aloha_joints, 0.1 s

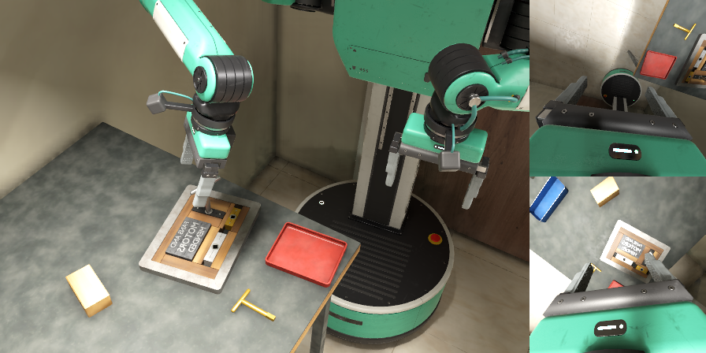R joints 115 35 -110 91 -88 89 -78, 670 -232 239, 21 -24 -95, -75 -66 1, 98. L joints 110 35 -92 95 108 -98 61, 587 151 297, 0 0 -100, 0 -100 0, 110. Torso joints 631. Camera 1234 162 929, -64 -29 -71, -41 91 -1
[1.928, 0.609, -1.604, 1.658, 1.877, -1.712, 1.067, 1.00, 2.001, 0.605, -1.916, 1.596, -1.541, 1.547, -1.360, 0.89, 0.631]

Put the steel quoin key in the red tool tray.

[1.927, 0.609, -1.605, 1.659, 1.876, -1.712, 1.069, 1.00, 2.004, 0.553, -1.969, 1.632, -1.573, 1.602, -1.056, 0.85, 0.631]
